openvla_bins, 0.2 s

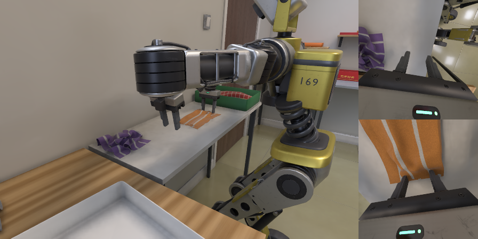R 169 -55 1273, -3 94 33, -82 -21 53, 55. L -28 16 774, 14 84 52, 79 22 -57, 42. Base. Camera 413, 1 -94 -35

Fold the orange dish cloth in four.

129 128 126 130 128 128 139 128 128 128 128 128 128 98 128 128 128
